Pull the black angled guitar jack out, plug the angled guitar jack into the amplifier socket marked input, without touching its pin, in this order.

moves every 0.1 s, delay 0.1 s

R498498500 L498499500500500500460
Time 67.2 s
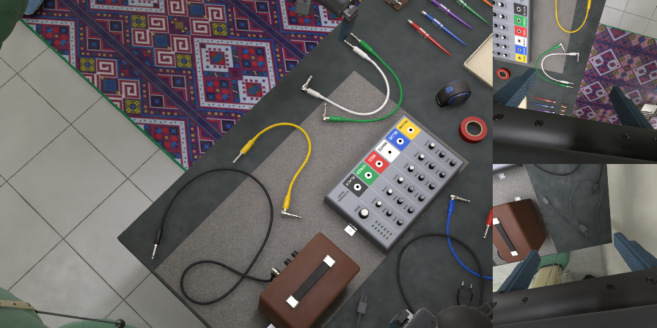C570 R572786276500600500573500432110e540638193 L533770424500600500427500568110e406728432

L497500496499499500460
L495503490497496500460
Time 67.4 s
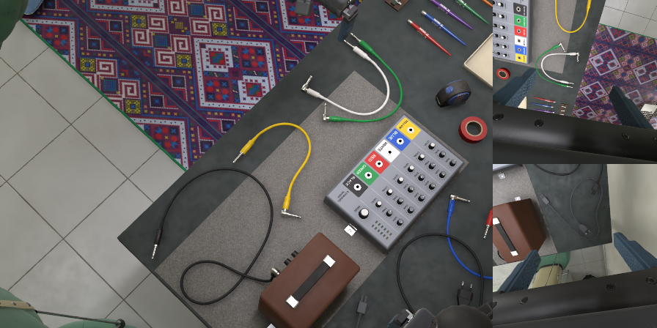C570 R572786276500600500573500432110e540638193 L532770424500600500427500568093e406728432

L493508482494493500460
L491512474492490499460
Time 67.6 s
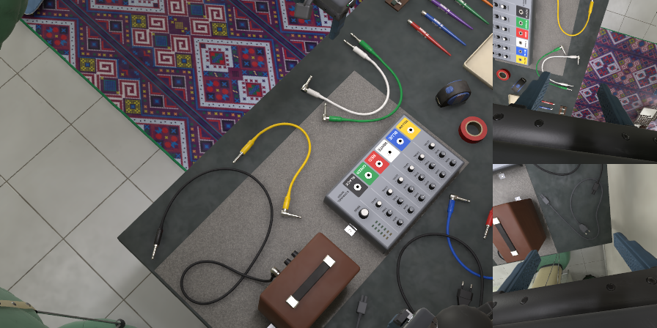C570 R572786276500600500573500432110e540638193 L532771422500600497424502565061e406729432

L490515468490488499467
L488518464488486499500
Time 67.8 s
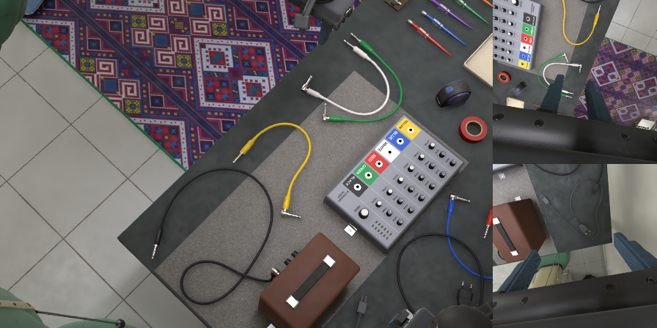C570 R572786276500600500573500432110e540638193 L530774415501600491420506559023e404732433

L488518463488486500500
L489517463488486500500
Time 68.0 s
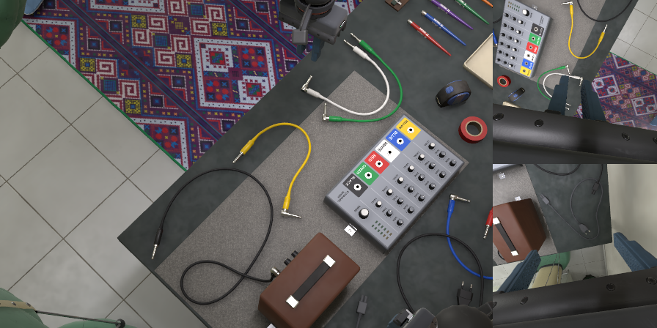C570 R571786276500600500573500432110e540638193 L528779408503598483414511550020e402737433

L489518463488485500500
L489518463487485499500
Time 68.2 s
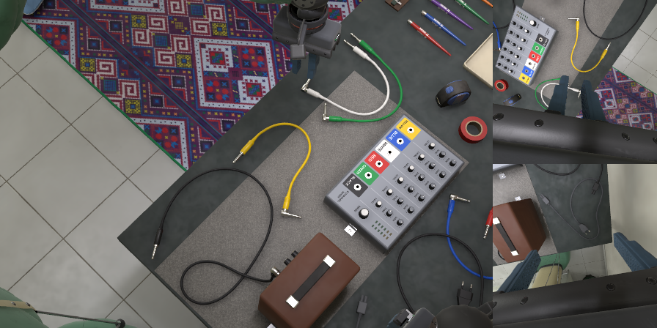C570 R571786276500600500573500432110e540638193 L526782400505597475409515539020e399742434

L489517464488486499500
L489517463488486499500
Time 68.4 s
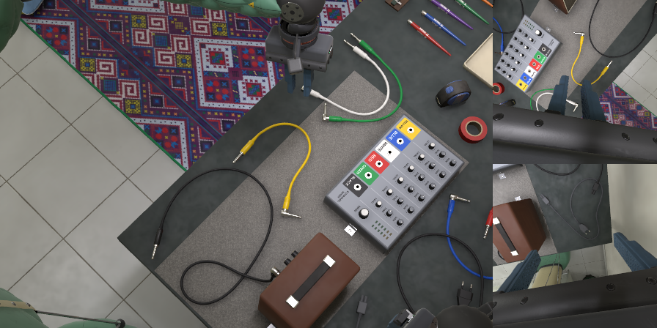C570 R572786276500600500573500432110e540638193 L524786392509594467406518528020e396748434

L489517463488485499500
L489517463487485500500
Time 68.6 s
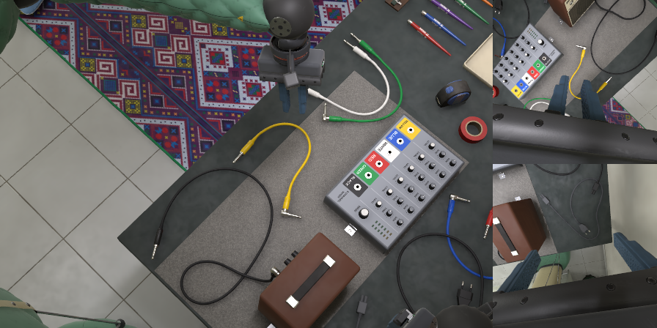C570 R571786276500600500573500432110e540638193 L522790385513591461404521516020e393753434

L489517463487486500500
L489517464487486499500e485526497
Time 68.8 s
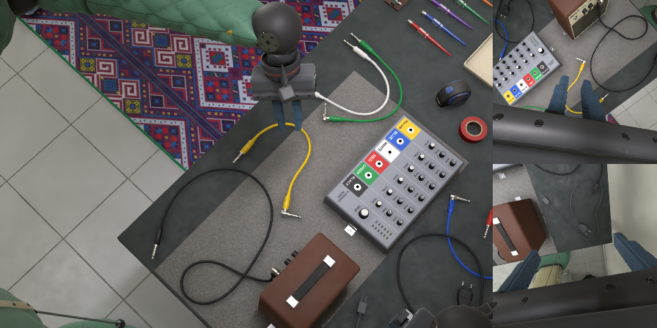C570 R571786276500600500573500432110e540638193 L520795375519586453402521501020e388762434

L490517465488486499500e486525496
L490517465488486499500
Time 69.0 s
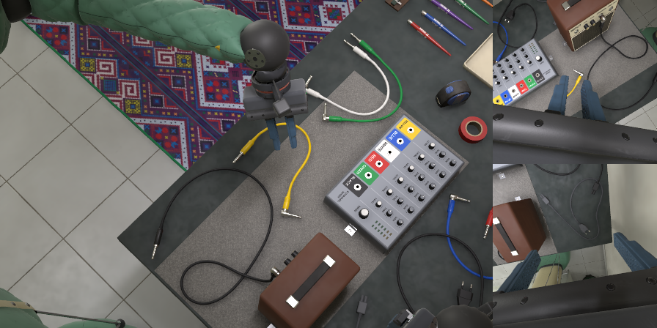C570 R571786276500600500573500432110e540638193 L518799368524582448403522489020e384766433

L489518463488485499500
L490517465488485499500
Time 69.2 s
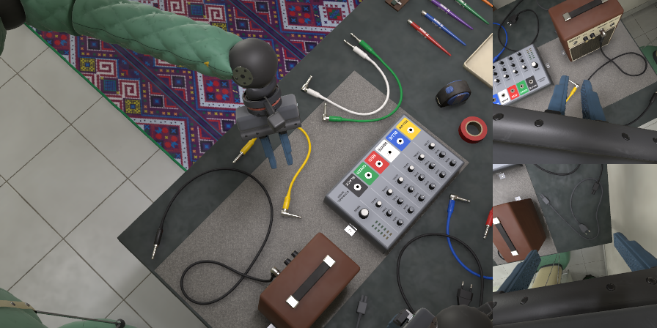C570 R571786276500600500573500432110e540638193 L516802362529578445404521480020e382769433

L490517465488486500500
L490518466488486499500
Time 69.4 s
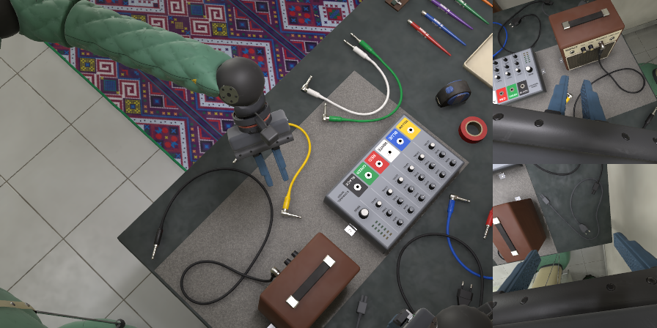C570 R571786276500600500573500432110e540638193 L515806354535573442407519468020e378775432

L490520466488485499500
L490521466488485499500
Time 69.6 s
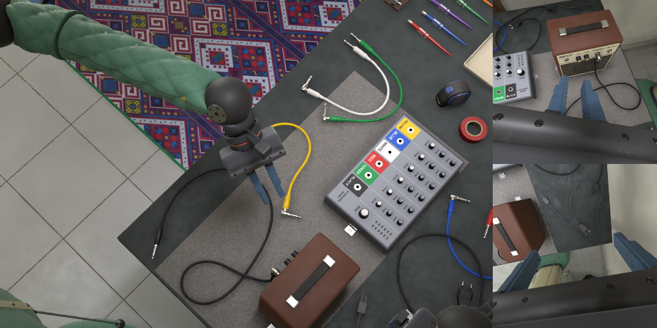C570 R571786276500600500573500432110e540638193 L513810347542568440411516457020e375781430

L490524464488485499500
L490525464488486499500
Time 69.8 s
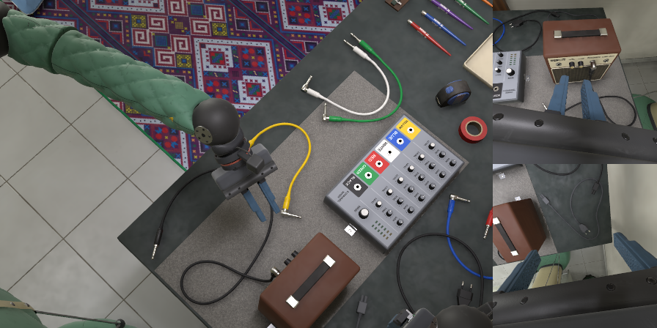C570 R571786276500600500573500432110e541638193 L511815340549562439417512446020e371787428

L490525465488487499500
L491522469490488499500
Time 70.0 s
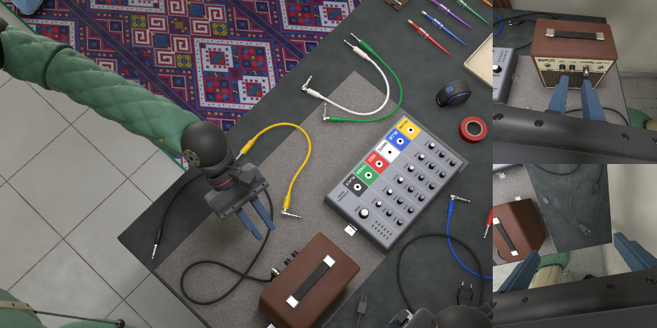C570 R571786276500600500573500432110e541638193 L509822331557556439424506435020e366798422

L492518476492491500500
L494512484495494500500e494518489
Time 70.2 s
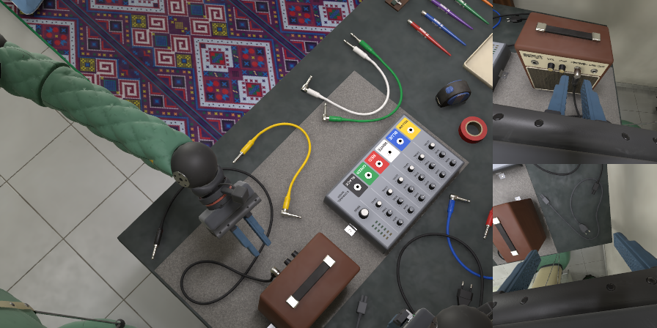C570 R571786276500600500573500432110e541638193 L507826325561552440429502429020e363805418

L496506492497496500500e498509494
L498501497e500503499
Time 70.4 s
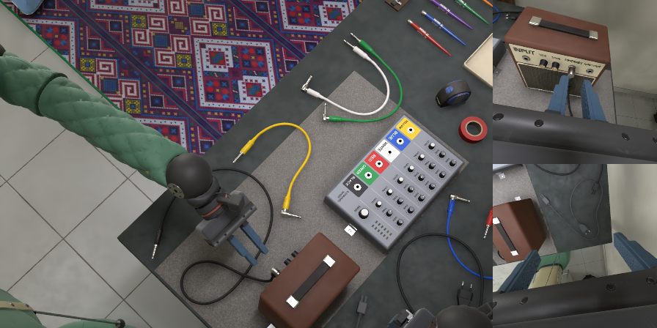C570 R571786276500600500573500432110e541638193 L507828323563551441431500428020e363806417

L499499500
hold
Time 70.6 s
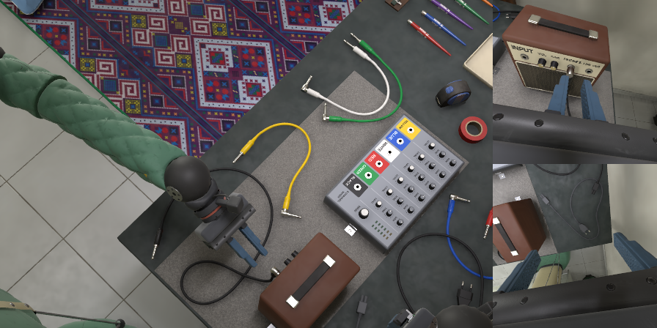C570 R572786276500600500573500432110e541639193 L507828323563550441432500427020e362807417

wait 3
L497498500
hold
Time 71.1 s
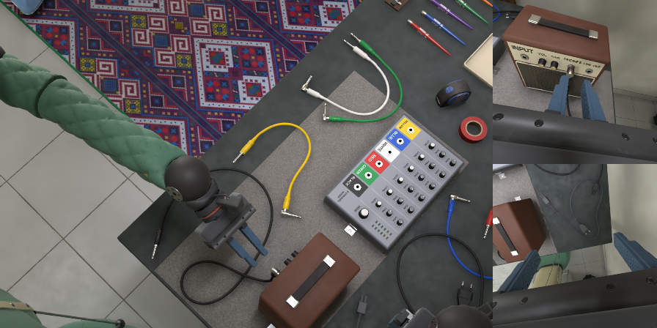C570 R571786276500600500573500432110e541639193 L507828323563550441432500427020e362807417

hold
hold
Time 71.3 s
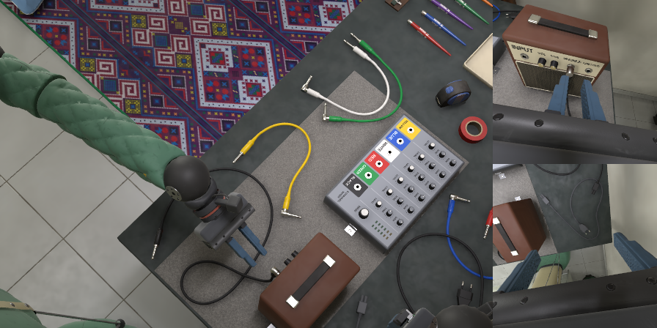C570 R571786276500600500573500432110e541639193 L506828323563550441432500427020e362807417

L505505497
L511512494
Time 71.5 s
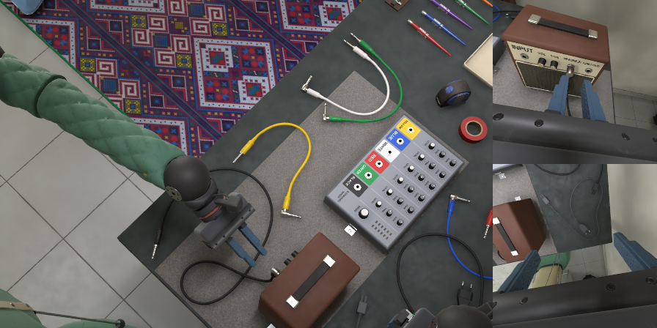C570 R571786276500600500573500432110e541639193 L507828323563550441432500427020e362807417

L513514492
L513512491
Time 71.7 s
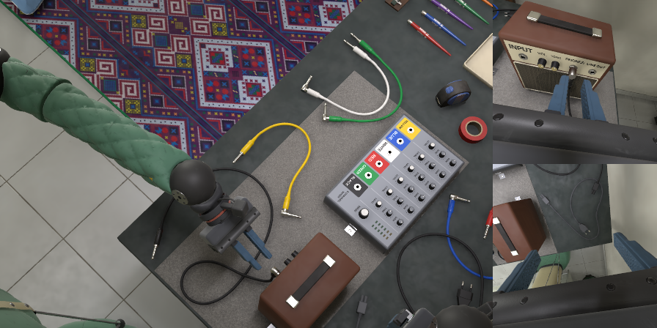C570 R571786276500600500573500432110e541639193 L510832322563550441432500427020e364809415

L511509490
L508506490
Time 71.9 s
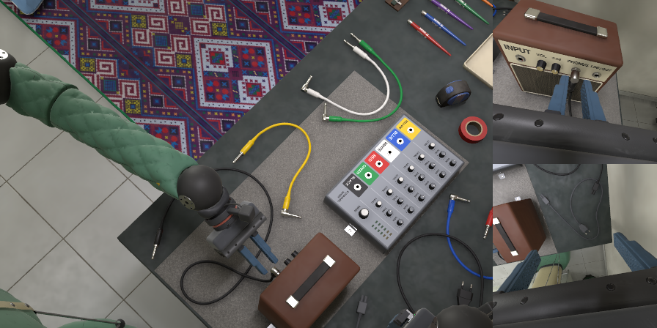C570 R572786276500600500573500432110e541639193 L513834320563550441432500427020e367811414

L504502494
hold
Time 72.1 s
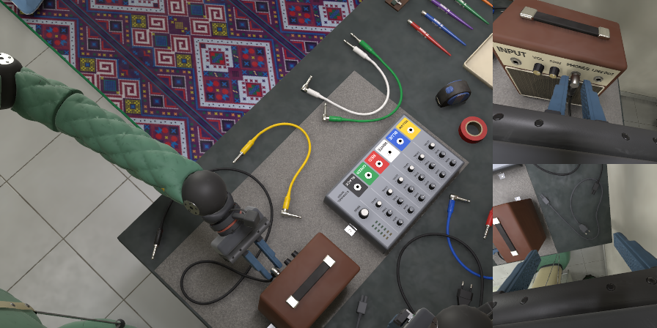C570 R572786276500600500573500432110e541639194 L515836318563550441432500427020e369813412

hold
hold
L499499500500500499480
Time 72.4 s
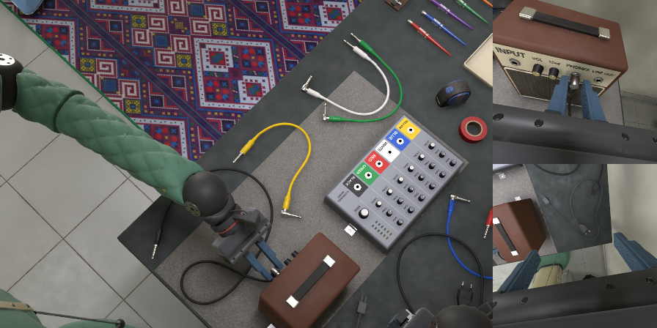C570 R571786276500600500573500432110e540638194 L515836318563550441432500427020e370813412

hold
hold
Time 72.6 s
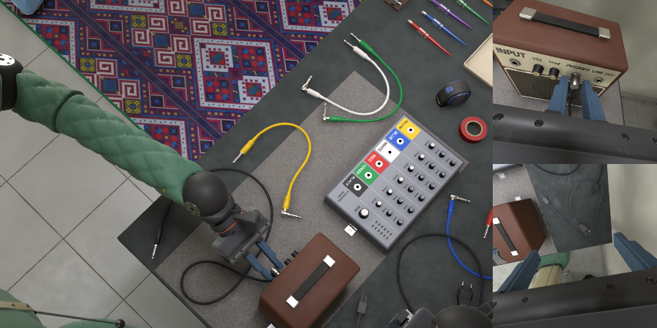C570 R571786276500600500573500432110e541639193 L515836318563550441432500427013e370813411

hold
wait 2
L494499503
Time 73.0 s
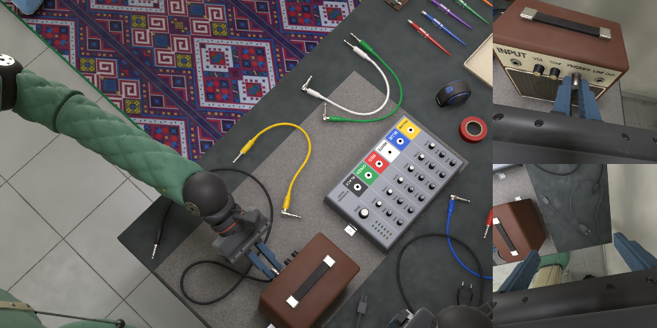C570 R572786276500600500573500432110e540639193 L515836318564550441432500427012e370813411

L491499507
L486499512
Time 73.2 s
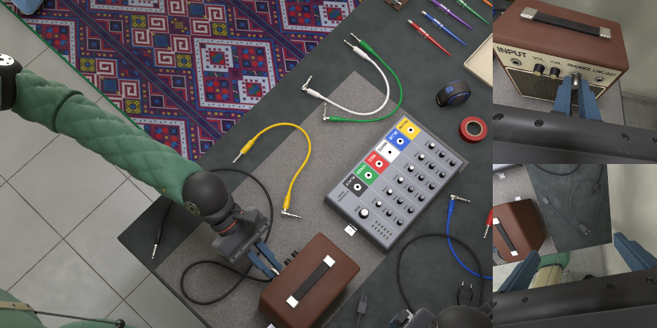C570 R572786276500600500573500432110e540638193 L514836319564549441432500427012e368813412

L483499515500500501500
L482499515e486488510
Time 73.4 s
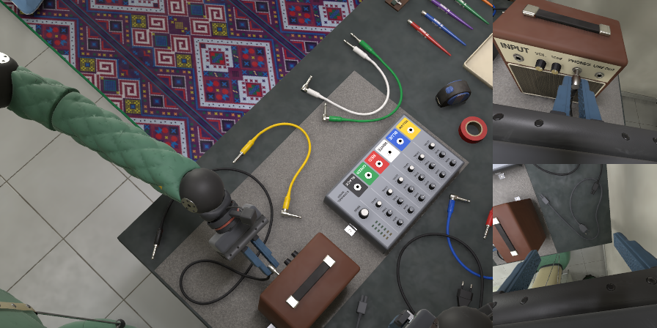C570 R572786276500600500573500432110e540638194 L511836321563550441432500427012e365812413

R498498500 L485498514
L490497512
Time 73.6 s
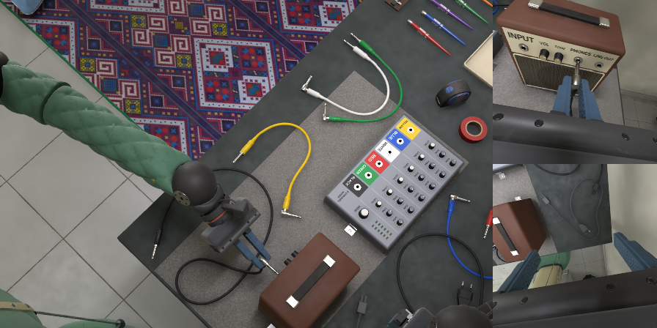C570 R571785276500600500573500432110e540638194 L508836325563550441432500427012e362809415

L495496511
L504494514
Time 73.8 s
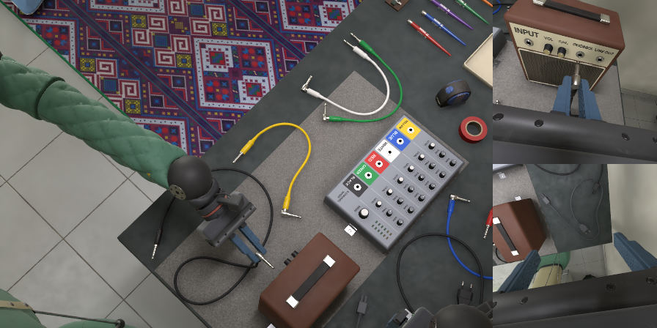C570 R571786276500600500573500432110e541639193 L507835327563550441432500427012e360808416

L512494519
L518495523
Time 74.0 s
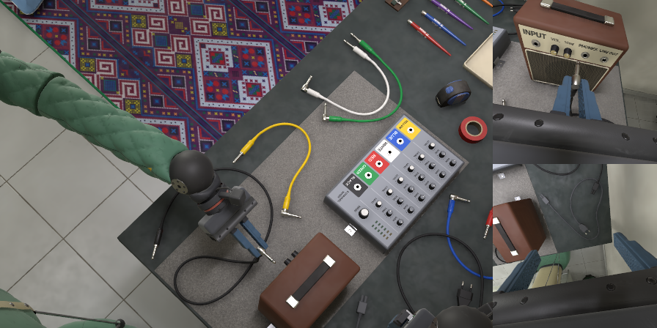C570 R572786276500600500573500432110e541639193 L509834330563550441432500427012e360807417

L521497524
L521501521
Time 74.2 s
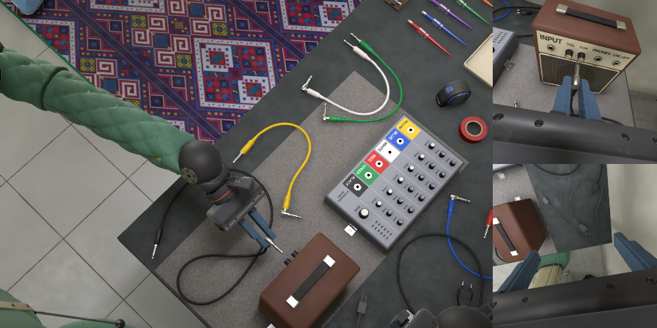C570 R572786276500600500573500432110e541639193 L513834335563550441432499427012e362805418

L520503517e517497501
L517503509
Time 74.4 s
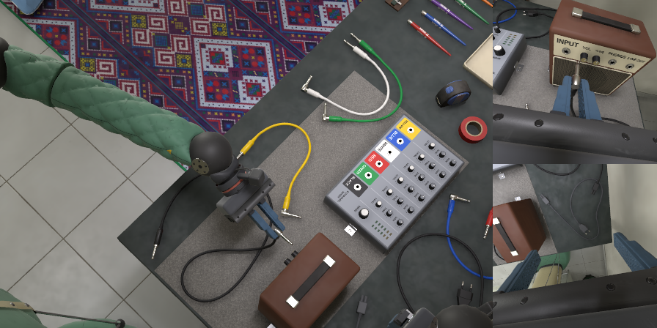C570 R572786276500600500573500432110e541639193 L518835339563550441432499427012e365804419

L513501501
L507500498
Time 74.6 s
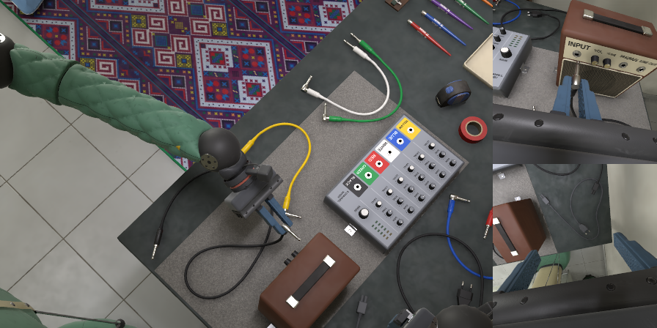C570 R572786276500600500573500432110e540639193 L522836340563550441432499427012e370804418

L501499499
hold
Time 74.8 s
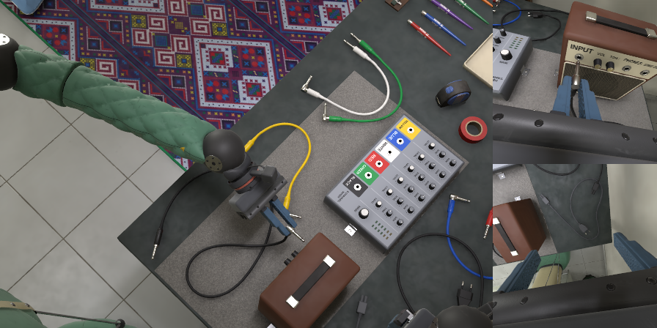C570 R572786276500600500573500432110e540639193 L523836340563550441432500427012e370804418

hold
L501499498
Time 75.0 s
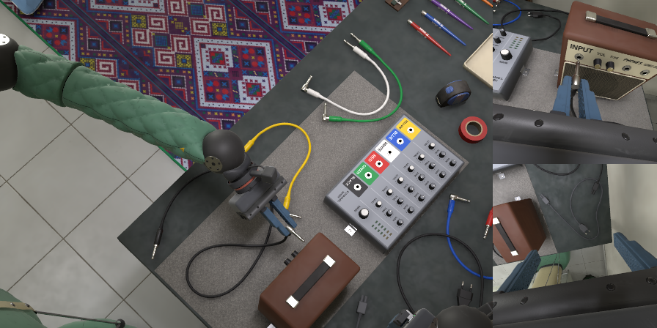C570 R571786276500600500573500432110e540638193 L523836340563550441432500427012e370804418

L504499495
L505498493
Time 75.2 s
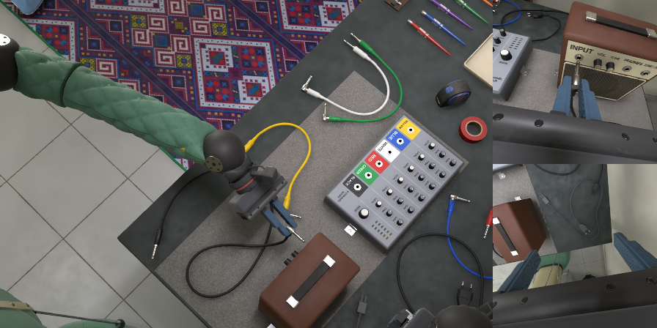C570 R571786276500600500573500432110e540639193 L523836339563550441432500427012e371804418

L505498493
L506498493
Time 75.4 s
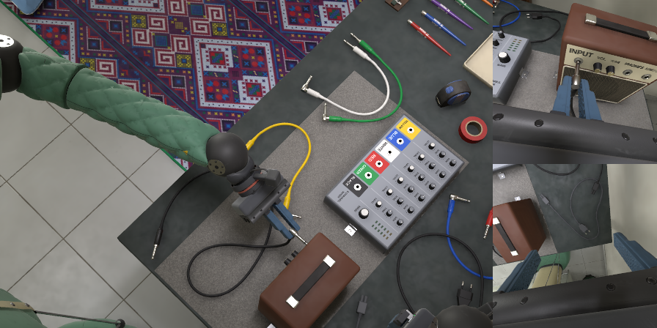C570 R572786276500600500573500432110e540639193 L525836338563550441432500427012e372805418

L507499492
L508499491
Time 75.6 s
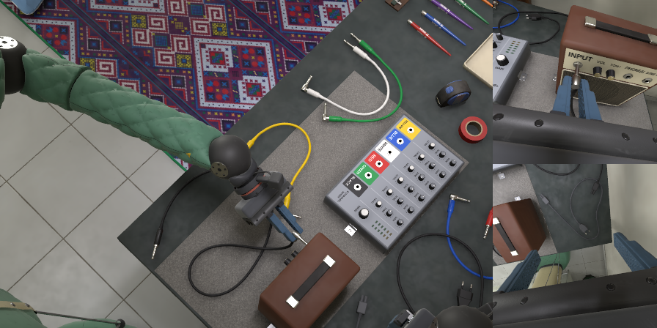C570 R572786276500600500573500432110e540639193 L526836337563550441432500427012e374805417

L509499490
L509499490
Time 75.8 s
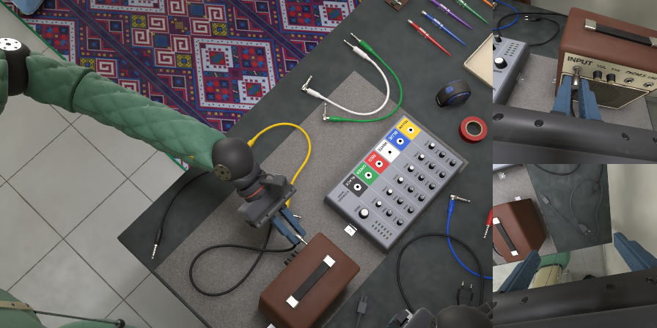C570 R571786276500600500573500432110e541639193 L528836335563550441432500427012e376806416

L511499489
L508499491
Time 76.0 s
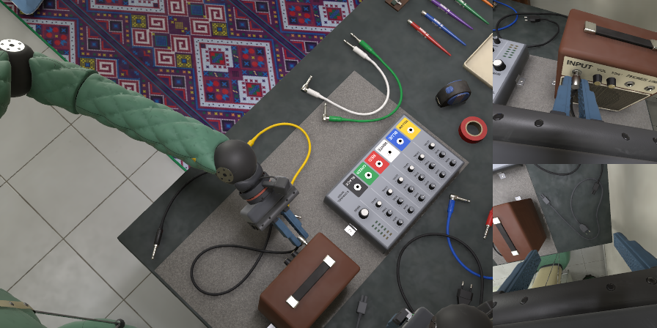C570 R571786276500600500573500432110e541639193 L530836334563550441432500427012e379806415

L503499495
L500499498
L497499501
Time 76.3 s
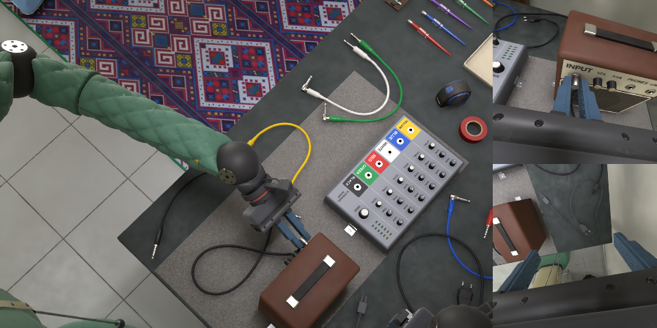C570 R571786276500600500573500432110e541639193 L530836333563551441432499427012e379806415

L496499502
hold
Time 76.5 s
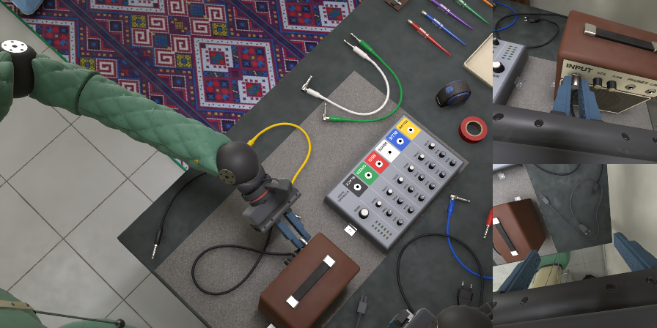C570 R572786276500600500573500432110e541639193 L530836333563550441432500427012e379806415

hold
hold
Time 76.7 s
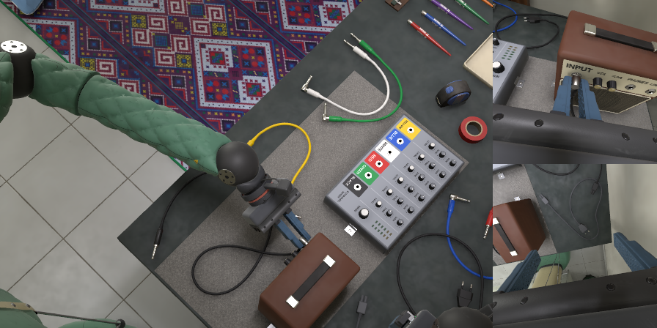C570 R572786275500600500573500431110e540639193 L530836333563550441432500427012e378806415

L497499501500500500510
L497499501500500500508
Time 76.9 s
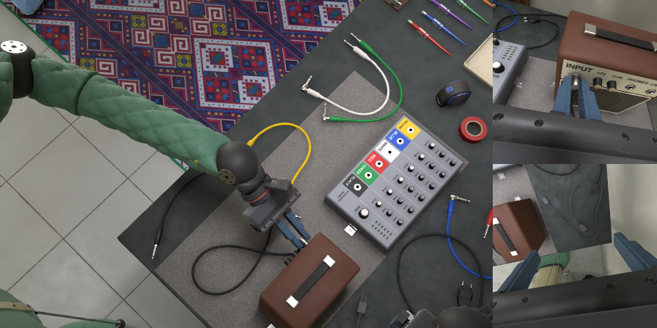C570 R572786276500600500573500432110e540638193 L530836333563550441432500427012e378806415

hold
hold
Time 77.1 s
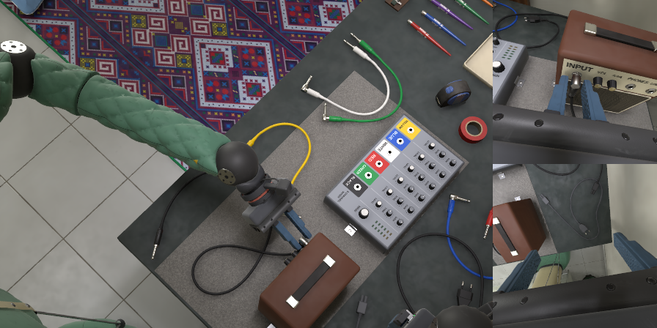C570 R572786276500600500573500432110e540638193 L529836334563550441432500427022e378806415

hold
hold
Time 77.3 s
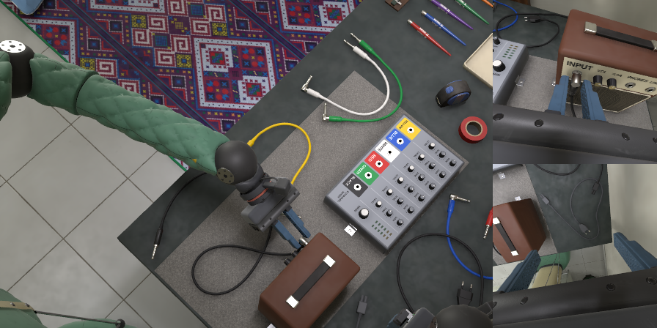C570 R571786276500600500573500432110e540638193 L529836334563550441432500427020e378806415

hold
hold
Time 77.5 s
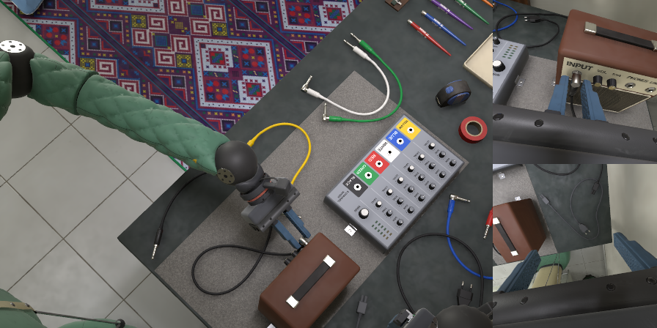C570 R572786276500600500573500432110e540639193 L529836334563550441432500427020e378806415

hold
L493496505
L487494510
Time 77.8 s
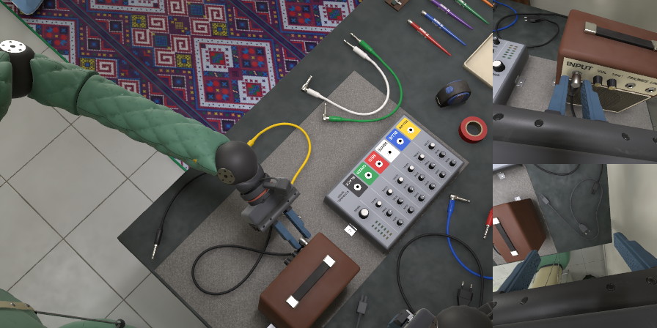C570 R572786276500600500573500432110e540638193 L529836334563550441432500427020e377806416

L484492514
L482489515
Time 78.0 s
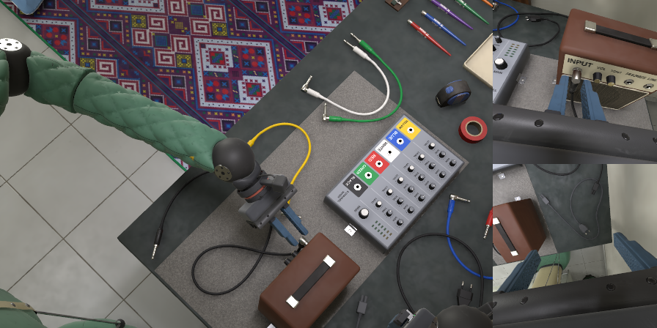C570 R572786276500600500573500432110e540638193 L526835337563550441432500427020e373805417

L480483518
L477477520e479484513
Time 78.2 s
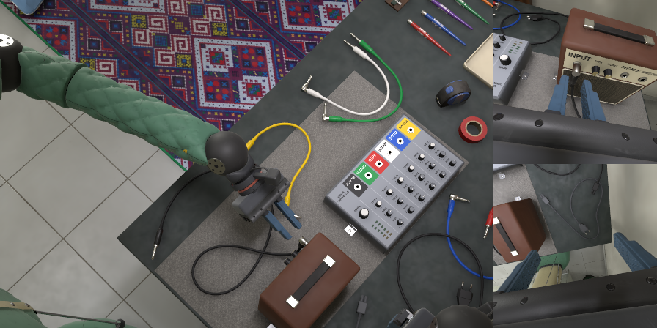C570 R571786276500600500573500432110e540638193 L523833339563550441432500427020e371804418

L476475522e477481514
L476476520
